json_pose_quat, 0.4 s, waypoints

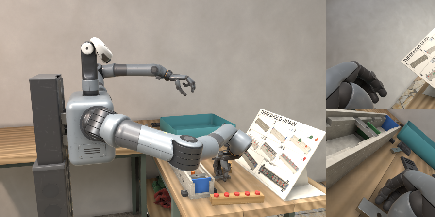R 591 -104 17, 0 2 -100, -4 100 2, 35, tips 17 21 123, 26 73 124, 6 73 124, -13 40 67. L 587 336 328, 44 -22 -87, -78 38 -49, 31, tips 17 -23 124, 26 -71 125, 6 -71 124, -13 -40 67. Base. Camera 56 -1111 565, 25 94 -21, 97 -25 0
{"right": {"position": [0.591, -0.104, 0.017], "rotation": [0.001, -0.021, 1.000, 0.008], "gripper": 0.035, "thumb": [0.017, 0.021, 0.123], "index": [0.026, 0.073, 0.124], "middle": [0.006, 0.073, 0.124], "ring": [-0.013, 0.040, 0.067]}, "left": {"position": [0.587, 0.336, 0.328], "rotation": [0.135, -0.514, 0.819, -0.218], "gripper": 0.031, "thumb": [0.017, -0.023, 0.124], "index": [0.026, -0.071, 0.125], "middle": [0.006, -0.071, 0.124], "ring": [-0.013, -0.040, 0.067]}, "base": [0.000, 0.000, 0.000]}

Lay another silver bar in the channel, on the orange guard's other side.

{"right": {"position": [0.591, -0.104, 0.014], "rotation": [-0.002, -0.025, 1.000, 0.013], "gripper": 0.013, "thumb": [0.016, 0.028, 0.124], "index": [0.026, 0.066, 0.124], "middle": [0.006, 0.066, 0.124]}, "left": {"index": [0.026, -0.070, 0.125], "middle": [0.006, -0.070, 0.124], "ring": [-0.013, -0.040, 0.066]}}
